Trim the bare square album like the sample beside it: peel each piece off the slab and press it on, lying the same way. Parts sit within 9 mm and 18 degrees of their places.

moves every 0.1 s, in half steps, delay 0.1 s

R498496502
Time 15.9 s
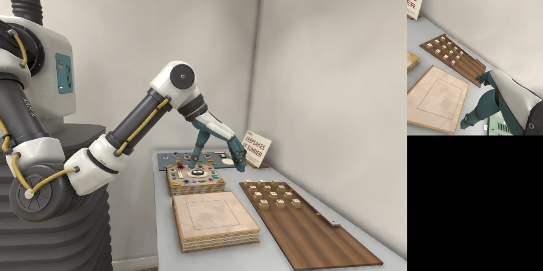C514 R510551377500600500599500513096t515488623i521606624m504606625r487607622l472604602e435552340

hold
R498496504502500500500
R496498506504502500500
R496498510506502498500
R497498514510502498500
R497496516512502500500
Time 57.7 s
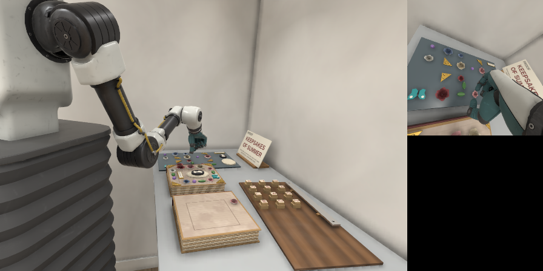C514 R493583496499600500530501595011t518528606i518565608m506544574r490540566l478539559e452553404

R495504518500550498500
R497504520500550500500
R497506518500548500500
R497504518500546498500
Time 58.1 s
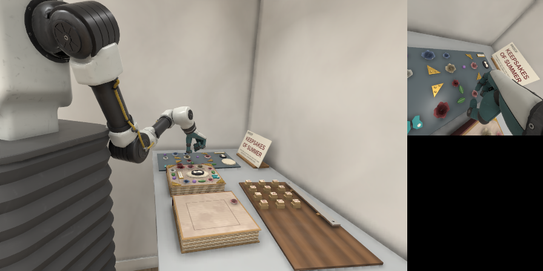C514 R492585501499600500565501576011t518528606i518565608m506544574r490540566l478539559e444550412

R495504516500544498500
R495504516500544500500
R497504516500546500500
R497504516500544500500
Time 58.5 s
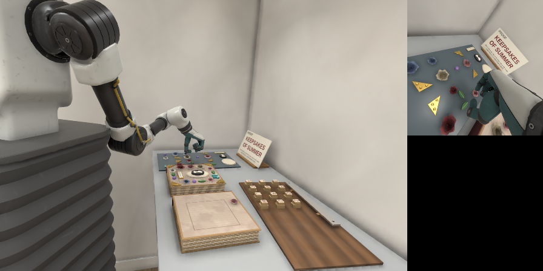C514 R492586504500600500583501556011t518528606i518565608m506544574r490540566l478539559e442547417

R495504516500540498500
R496510510500530498500
R496516506500518500500
R498522500502508500500
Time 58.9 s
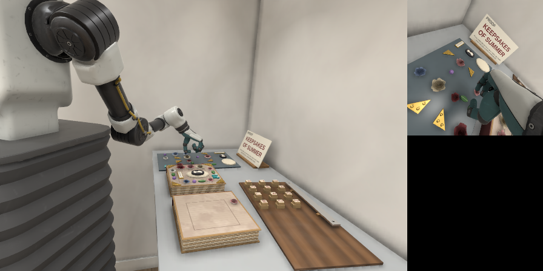C514 R491589508500600499596500529011t518528606i518565608m506544574r490540566l478539559e441540425

R498524498
R498520498
R498512500500500500500
R498506500
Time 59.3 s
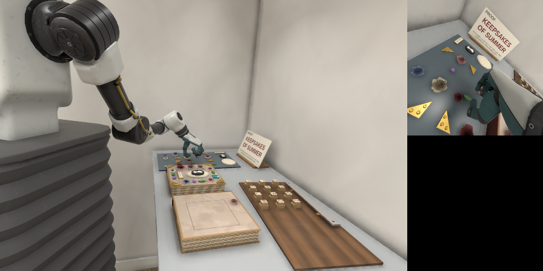C514 R491594508500600500596500527011t518528606i518565608m506544574r490540566l478539559e442540425

R498500498
hold
hold
hold
R498502498500510500500
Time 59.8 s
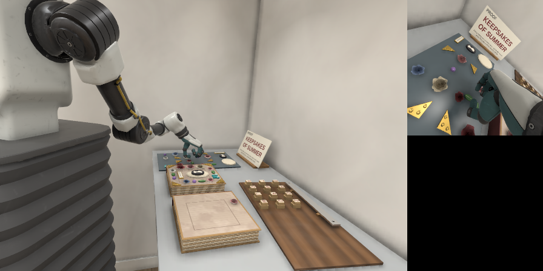C514 R491594508500600500596500527011t518528606i518565608m506544574r490540566l478539559e442540425

R498508496500520500500
R498510496500526500500
R496510496500524498500
R496514496500516498500
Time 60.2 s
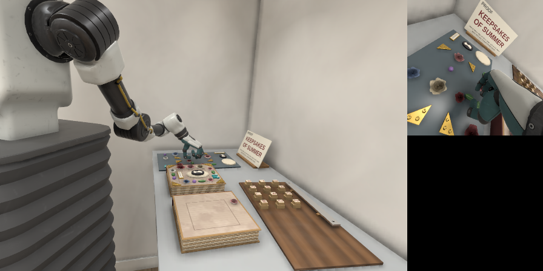C514 R491596507500600500599500516011t518528606i518565608m506544574r490540566l478539559e442538427

R496520496500506500500
R498518498
R500512500
hold
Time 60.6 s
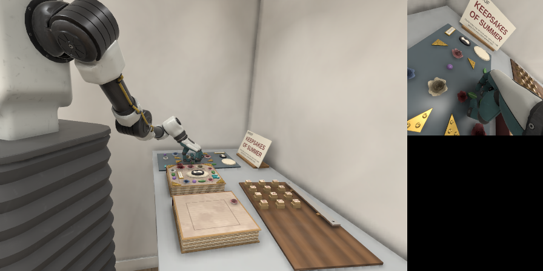C514 R491600507500600500600500509011t518528606i518565608m506544574r490540566l478539559e443536429

R498500498
hold
Rt500505500i501495500
hold
Ri500495500
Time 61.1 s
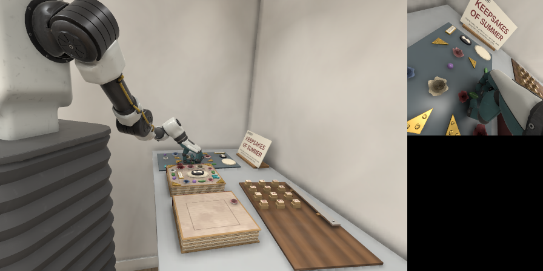C514 R491601507500600500600500509010t518529606i518565608m506544574r490540566l478539559e443535429

Rt500502500i500496500
Rt500501500i500497500
Rt500502500
Rt500501499i500497498
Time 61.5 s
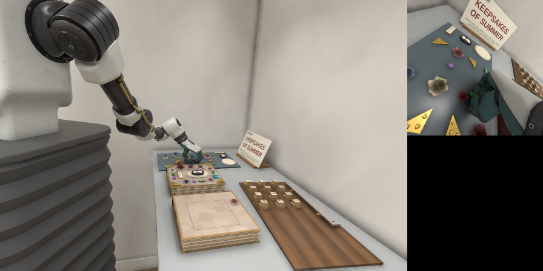C514 R491601507500600500600500509003t518533606i518559608m506544574r490540566l478539559e443535429

Ri501496498m500500498r500500498l501500499
Rt500503498i501495498m500500497l501500498
Ri501495498r500500497
Rt501504498i501494498m500500497l500500498
Rt501505498i501493497m500500497r500501498l500500498
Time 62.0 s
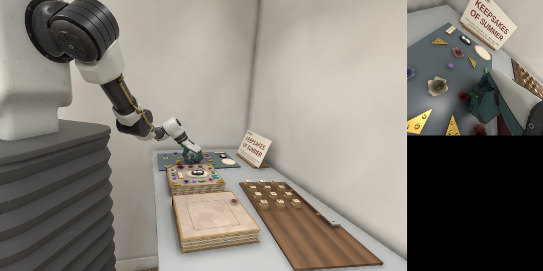C514 R491601507500600500600500509003t518533606i518558608m506544572r490540564l479540557e443535429

Rt500506497m500500497r500501498
Ri501492496m500500497r500500497l500501498
R496494498t501507497r500500497
R496492498t501508496i502491495m500500497l500501498
